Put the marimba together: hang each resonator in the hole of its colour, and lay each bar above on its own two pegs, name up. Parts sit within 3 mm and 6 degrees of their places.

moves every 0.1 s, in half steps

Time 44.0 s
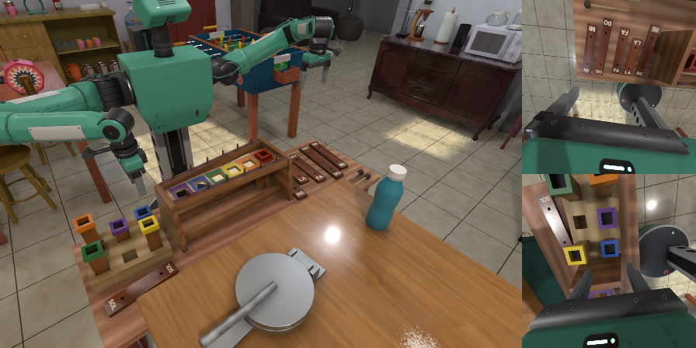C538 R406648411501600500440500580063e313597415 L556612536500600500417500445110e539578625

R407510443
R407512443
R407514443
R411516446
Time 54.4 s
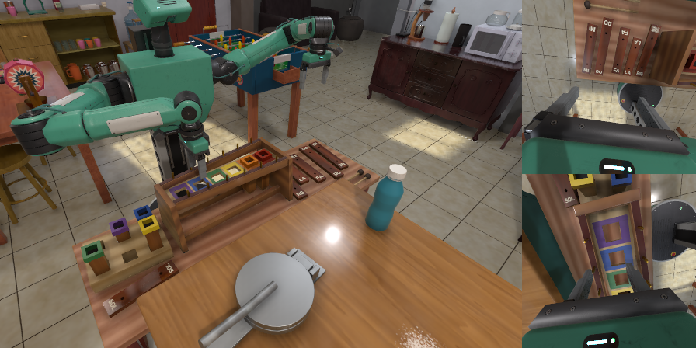C538 R450640423500600500443500582063e362595406 L557612536500600500417500445110e539578625

R418498427
R418498427501504502500
R419500429
R421506428500502500500
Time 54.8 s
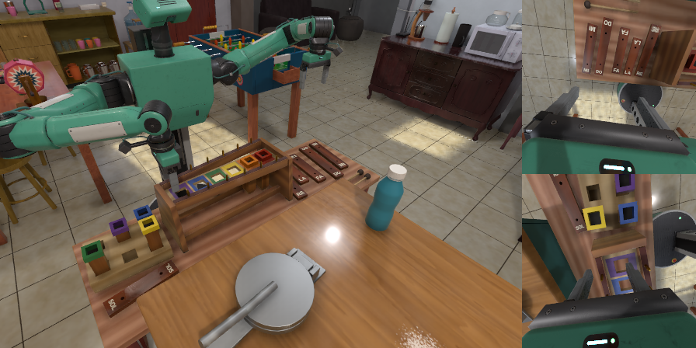C538 R433641408500600500445500583063e343598406 L557612536500600500417500445110e539578625

R422518430500502500500
R427534434500504500500
R441556446
R456568461
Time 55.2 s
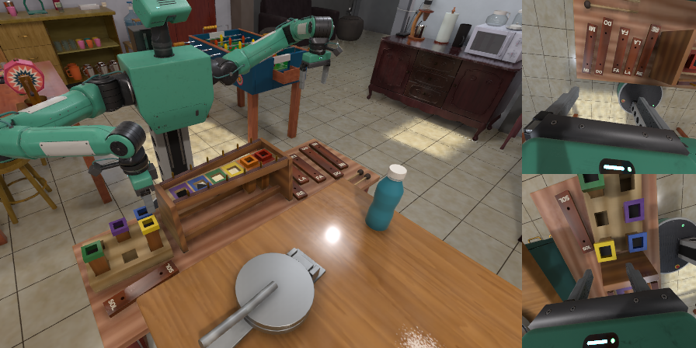C538 R420648396500600501446499584063e329603408 L556612536500600500417500445110e539578625

R474564478498500501500
R488548491
R496528498
R498514501
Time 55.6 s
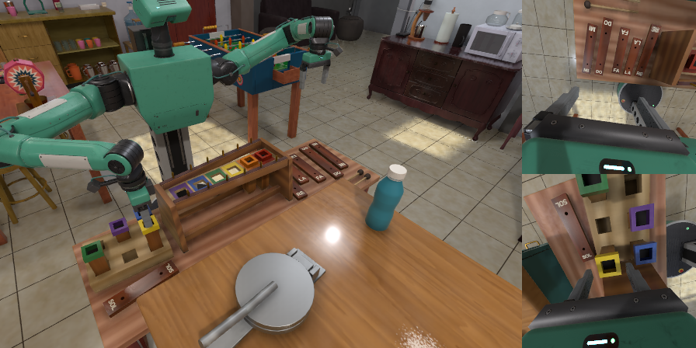C538 R417659392499600500446500584063e326608409 L557612536500600500417500445110e539578625

hold
hold
hold
R498506501
R498520501
